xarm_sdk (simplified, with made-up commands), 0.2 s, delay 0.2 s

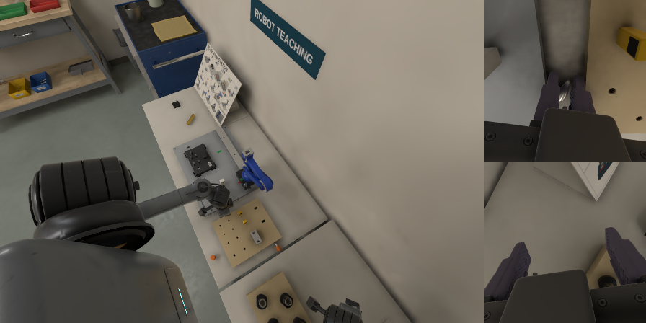R 395 -228 974, 33 -38 -86, -77 -64 0, 94. L 230 308 764, 0 0 -100, -21 -98 0, 17. Base. Head 61 61. Camera 191 57 1692, 23 42 -88, 88 -48 0
right.set_servo_cartesian([395.3, -227.9, 973.9, -179.7, -30.2, -50.3])
right.set_gripper_position(850)
left.set_servo_cartesian([230.3, 308.0, 764.3, 179.8, -0.1, -11.9])
left.set_gripper_position(156)
base.move(0.0, 0.0, 0.0)
head.move(61.2, 61.3)

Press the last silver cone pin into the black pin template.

right.set_servo_cartesian([395.3, -228.0, 973.9, -179.7, -30.2, -50.3])
left.set_servo_cartesian([230.3, 307.6, 763.7, 179.8, -0.1, -11.9])
left.set_gripper_position(2)
base.move(0.0, 0.1, 0.0)
